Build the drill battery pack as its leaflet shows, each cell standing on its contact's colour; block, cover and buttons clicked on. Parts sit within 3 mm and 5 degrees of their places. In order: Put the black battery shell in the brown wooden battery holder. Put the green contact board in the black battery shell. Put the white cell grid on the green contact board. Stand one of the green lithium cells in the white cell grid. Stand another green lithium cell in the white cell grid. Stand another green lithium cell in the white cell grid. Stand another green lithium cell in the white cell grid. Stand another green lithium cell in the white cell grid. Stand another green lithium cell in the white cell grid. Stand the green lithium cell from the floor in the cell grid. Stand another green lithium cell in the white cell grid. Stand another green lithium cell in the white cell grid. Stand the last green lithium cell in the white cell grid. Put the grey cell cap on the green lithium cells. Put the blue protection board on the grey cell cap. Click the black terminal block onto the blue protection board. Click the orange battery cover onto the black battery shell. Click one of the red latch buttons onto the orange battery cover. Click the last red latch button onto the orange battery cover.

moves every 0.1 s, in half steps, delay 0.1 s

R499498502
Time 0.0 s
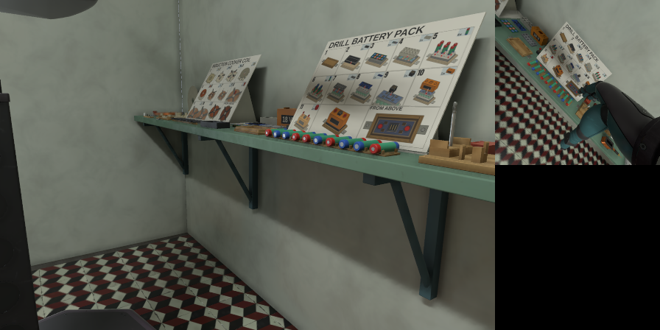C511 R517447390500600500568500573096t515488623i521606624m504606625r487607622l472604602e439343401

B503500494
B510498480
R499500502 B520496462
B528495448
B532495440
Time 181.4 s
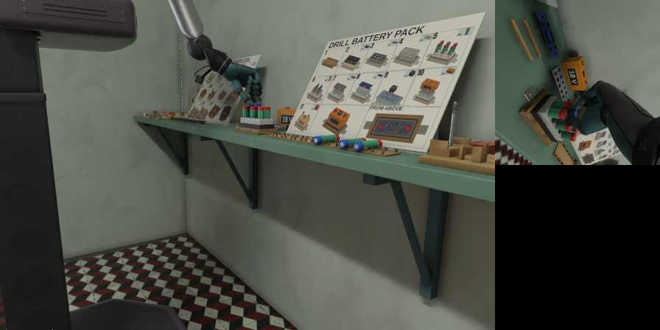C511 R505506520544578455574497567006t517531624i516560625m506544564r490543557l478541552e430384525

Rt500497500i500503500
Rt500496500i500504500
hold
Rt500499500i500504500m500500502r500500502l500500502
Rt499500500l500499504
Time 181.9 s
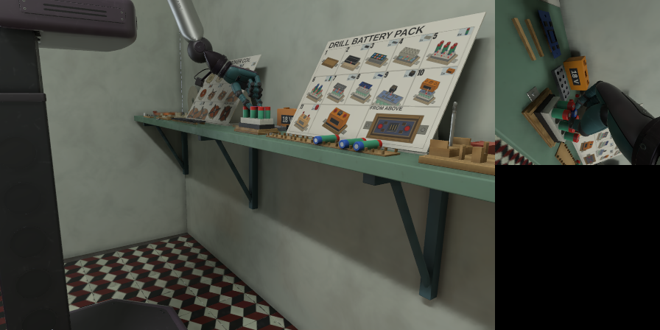C511 R505508520544578455574497567012t516527624i516564626m506544564r490543557l478541552e430385526

Rt499500500m500499507r500497504l500499503
Ri499500500m500500505r500499503
Rm500500504l500500502
Rm500500502r500500502l500500503
Rm500500502r500500502l500500502
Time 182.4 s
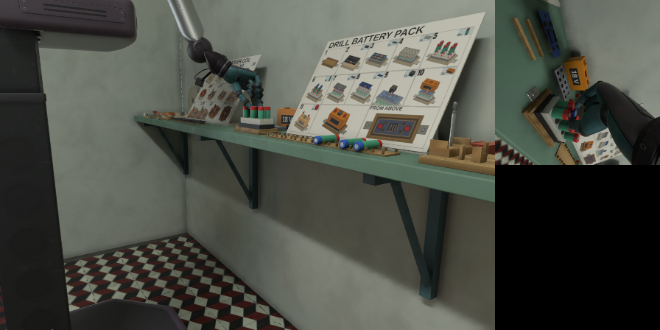C511 R505508520544578455574497567013t516527624i515567626m506544570r490541561l478540555e430385526

Rm500500502r500500502l501500502
Rm500500502r500500502
Rm500500502
Rm500500502l500499501
R500484497r500499501
R500462497
R505450481508506499500r500499501
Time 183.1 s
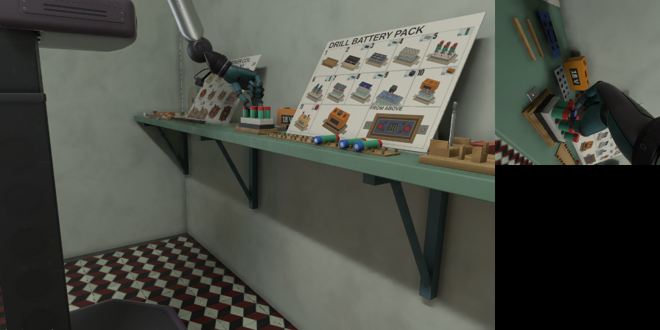C511 R505507520544578455574497567013t516527624i515567626m507543574r490541565l478539559e430384526

R513460452524518498500
R524474423539532495500
R530484407548538493500
R531486403552540491500
R529486402553540493500
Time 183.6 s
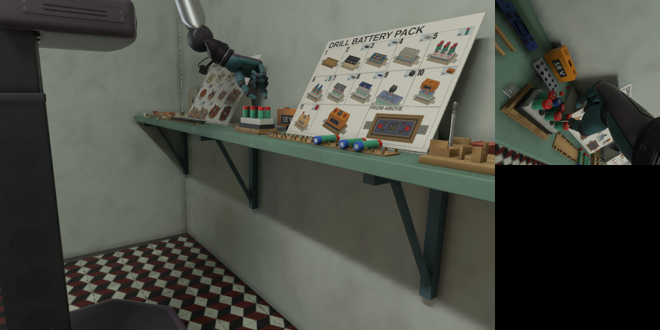C511 R508500510540584464583484554013t515527624i515567626m507543574r490540566l478539560e438376518

R528488401556542492500
R529492399556542492500
R527496398554542491500
R527502398553542493500
R528506401553542493500
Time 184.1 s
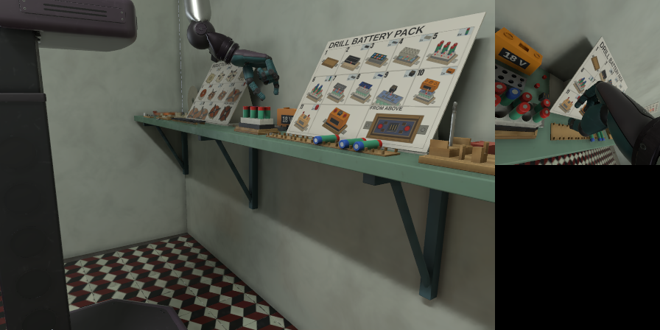C511 R515498490538592488592464515013t515527624i515567626m507543574r490540566l478539560e459375506

R528512401553542493500
R529518399554542491500
R527524398554542491500
R526530399554542491500
R525534401553542493500
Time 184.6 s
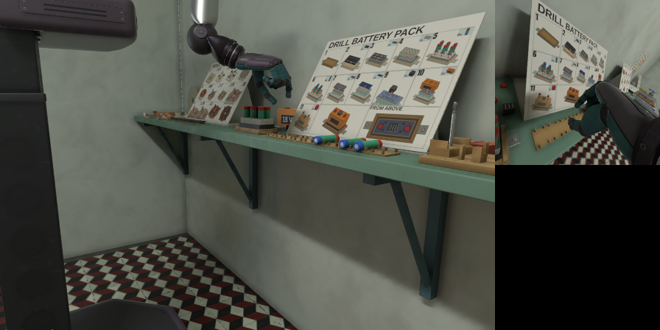C511 R521501470544589512587461471013t515527624i515567626m507543574r490540566l478539560e478382489

R525538401553542493500
R527542402554542491500
R525546401554542491500
R525546401554542491500
R522542409550538493500
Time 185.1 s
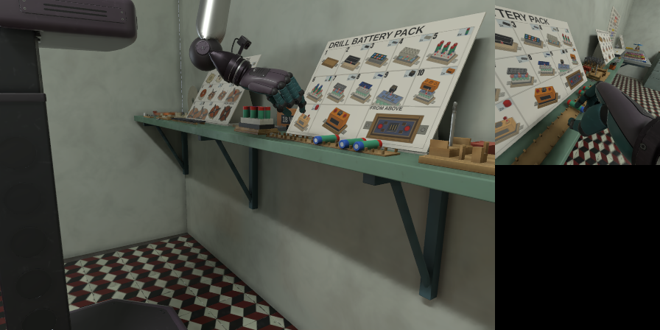C511 R528509449556577530570477432013t515527624i515567626m507543574r490540566l478539560e493394466

R520536420544534495500
R514526442531524496500
R507516468517514498500
hold
hold
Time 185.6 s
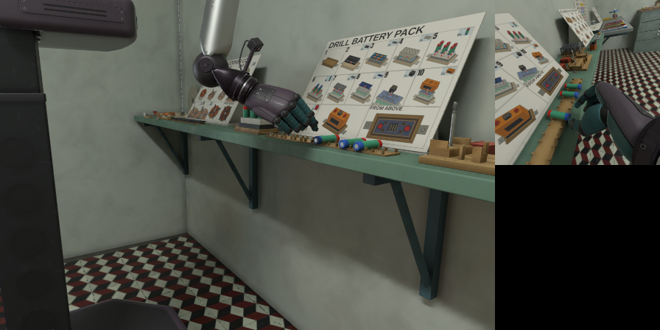C511 R532516434566565538552497414013t515527624i515567626m507543574r490540566l478539560e497401447

hold
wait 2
R496498502
hold
R498498503
hold
